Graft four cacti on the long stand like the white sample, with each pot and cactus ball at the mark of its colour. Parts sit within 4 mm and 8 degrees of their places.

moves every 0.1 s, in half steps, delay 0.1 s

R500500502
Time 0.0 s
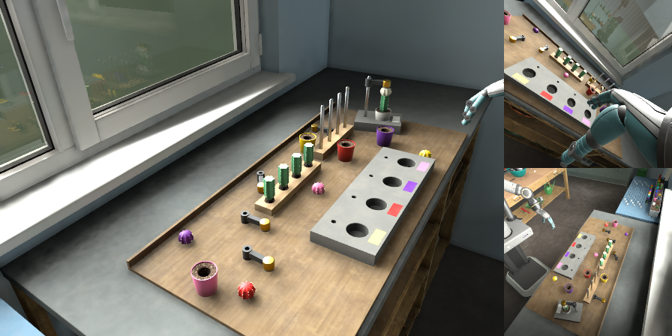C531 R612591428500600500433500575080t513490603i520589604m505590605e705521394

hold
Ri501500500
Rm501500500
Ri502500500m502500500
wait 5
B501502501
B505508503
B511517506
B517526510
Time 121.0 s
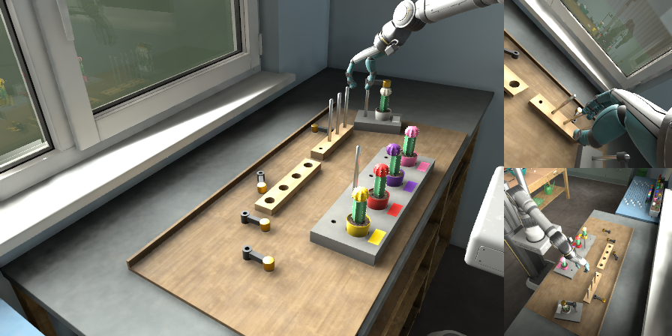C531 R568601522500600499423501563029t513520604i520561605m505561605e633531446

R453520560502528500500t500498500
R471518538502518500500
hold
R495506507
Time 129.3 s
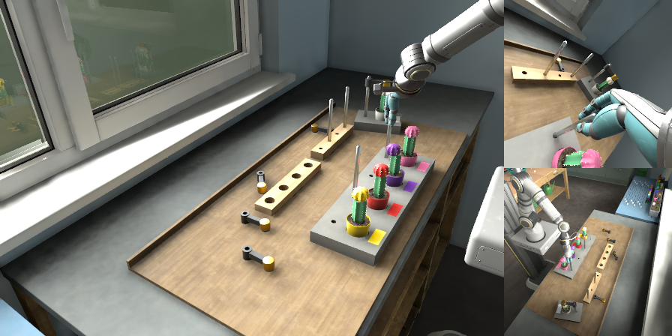C531 R585616493500600500509500600002t513531605i520548606m505544605e630523422

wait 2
Rt501502499i500498499
Rt501500500i500500501
Rt500499500i500501500m500501500
R500496502t500498500i499502500m500502500
R500482502t500498500i500503499m500503500
R498462502t500501500i500499500m500501500
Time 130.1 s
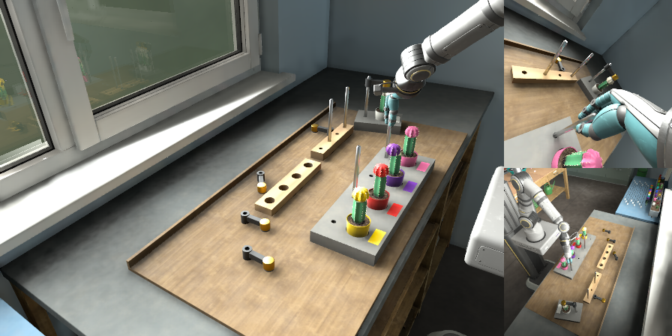C531 R585617493500600500509500600004t513530605i520549606m505544604e630523422

R495436505500498502500t500496500i500504500m500506500
R486420513500492500500t500490500i500509500m500512501
R462426536500480500500t500489500i500511499m500513501
R437448562498470500500
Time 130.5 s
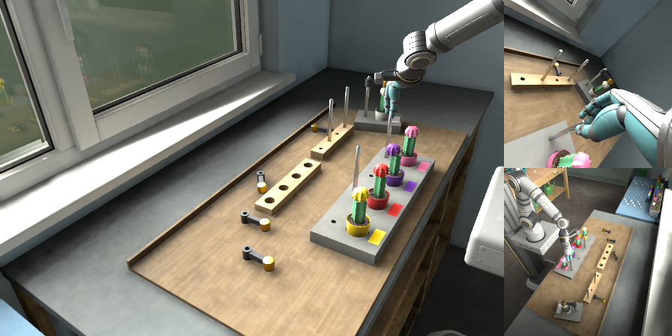C531 R584608493500600501507499600013t513526605i520553606m505551604e634522420

R416472580498464500500i500503500m500505500
R405486588500460500500i500501500
R403494589502460502500
R403502589502460502500e440542575
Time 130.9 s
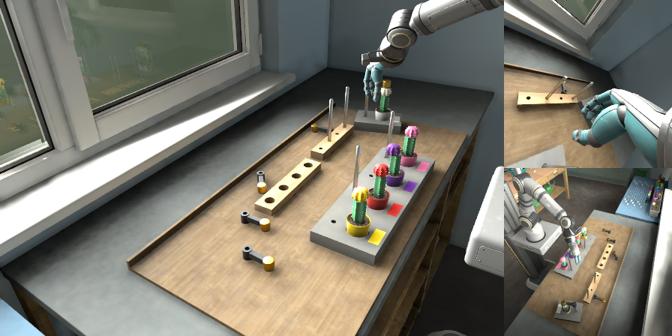C531 R572601504500600499489501599029t513518605i520561606m505560605e626524425

R411508583500462502500
R420512577500466502500
R438516559500472502500
R455518542500480502500
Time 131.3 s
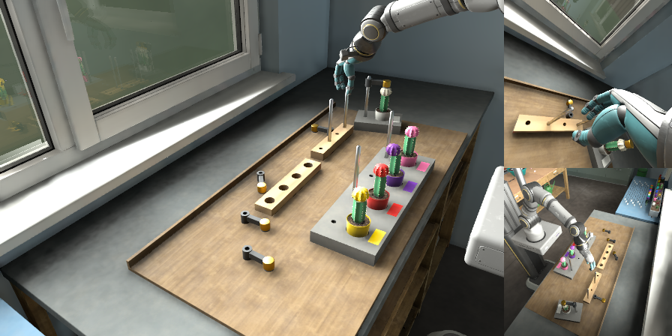C531 R557602518500600500467501595030t513518605i520561605m505561605e617532438

R476516523500488502500
hold
hold
hold
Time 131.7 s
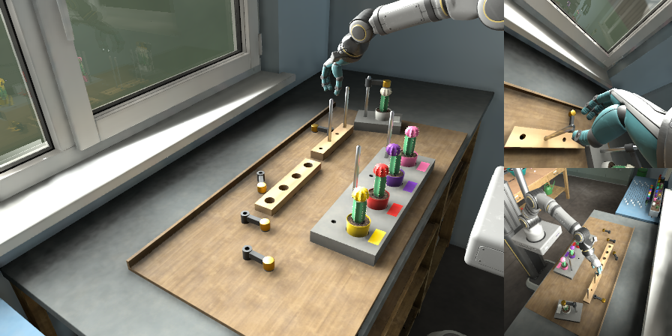C531 R551604523500600500459500591030t513518605i520561605m505561605e614536444

hold
hold
hold
R500520498t500506500i500495500m500495500
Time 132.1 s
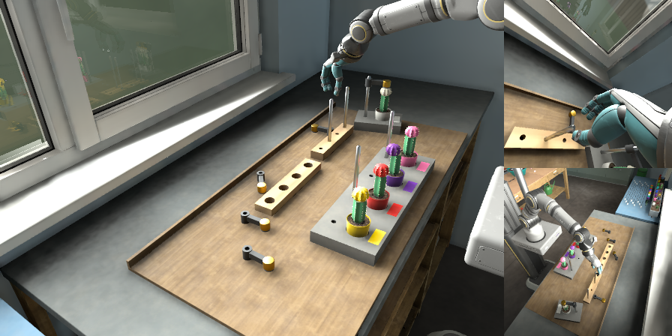C531 R551604523499600500459500591030t513518605i520561605m505561605e614536444

R500544498500498500500
R498564498t500506500i500495500m500495500
R500568498500498498500t500505500i500495500m500495500
R500556498t500503499i500498500m500499500
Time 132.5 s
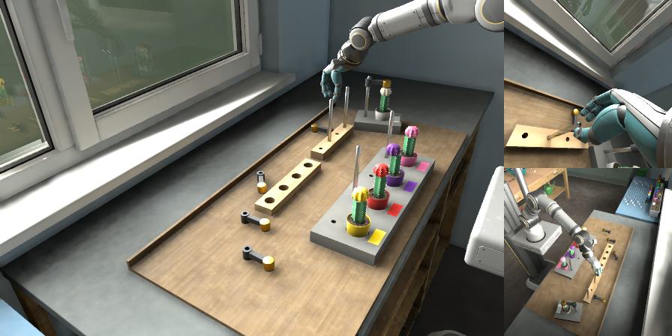C531 R551610523500600500458500591020t513523605i520556605m505556605e613537444

R500542500t500507498i499496499m500497499
R500524502t500501500i500499500m500499500
Rt500504499i500497499m500498499
Rt500504499m500498499
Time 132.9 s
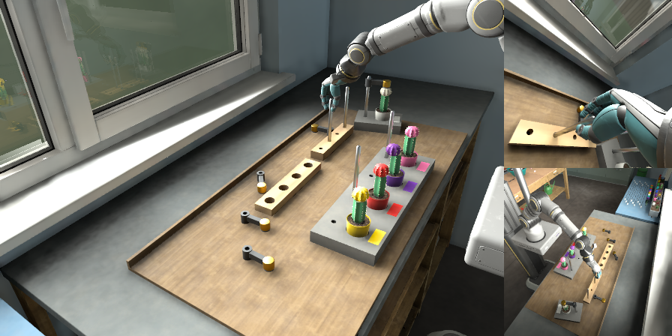C531 R551618523500600500458501591011t513529604i520552605m505553605e611540446

Rt500499500i500499500m501500500
R500498500t500502500i500499500m500499500
Rt500500501i500498501m500497501
Ri500497501
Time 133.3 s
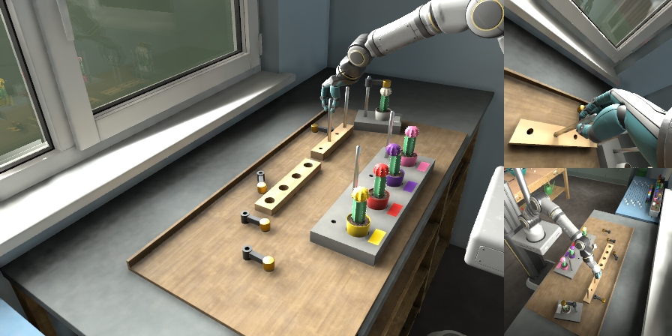C531 R551618523500600500458500591009t513530604i520551605m506552604e611540446

Rt500502501i500496501m500496501
Rt500503500i500494499m500495500
Rt500501500i500493499m500495500
Rt500503499i500498499m500499499
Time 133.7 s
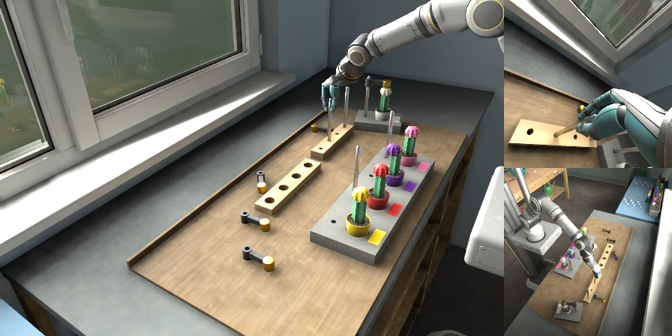C531 R551618523500600500458500591004t513531605i520547606m505548606e611540446

Rt500508497i499498499m500498498
hold
Rt501508498i499497499m500497499
Ri499496499
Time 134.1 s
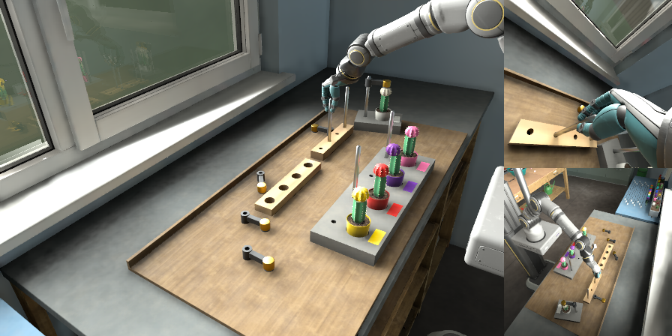C531 R551618523500600500458500591002t513532604i520546605m505548605e611540446

Rm500496498
hold
hold
R500480500t501506498m499497499
R500458498i499497499
